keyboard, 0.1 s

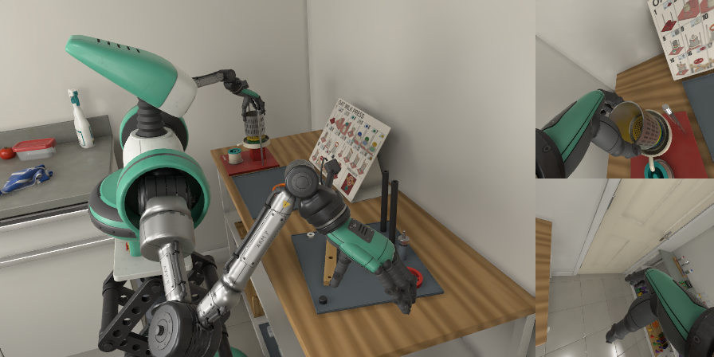R 126 490 558, -1 100 0, 92 0 -40, 96, tips 15 -12 123, 21 106 124, 4 106 125, -13 107 122, -28 104 102. L -112 599 1835, 0 100 0, -78 0 -63, 83, tips 15 0 124, 21 -98 125, 4 -98 125, -12 -92 122, -27 -94 107. Base. Camera 816, -4 44 90, 100 8 0

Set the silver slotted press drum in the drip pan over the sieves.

L> d1 f3 s1 x15
